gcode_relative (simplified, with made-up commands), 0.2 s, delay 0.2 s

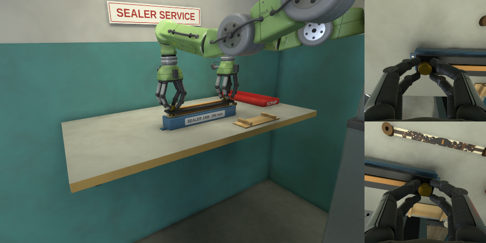R 467 -10 93, 0 0 -100, 23 -97 0, 19, tips 18 -17 147, 18 18 147, -18 17 147, -18 -17 147. L 464 270 93, 0 0 -100, 2 -100 0, 19, tips 18 17 147, 18 -18 147, -18 -18 147, -18 18 146. Base. Camera -249 625 288, 83 -46 -32, -50 -87 -4

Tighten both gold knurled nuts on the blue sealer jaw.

T1 G91 G1 X-0.4 Y-0.1 Z0.2 A0.2 B-0.1 C23.6 S18.1
T2 G91 G1 X0.0 Y-0.4 Z-0.4 A0.0 B0.0 C23.3 S18.3
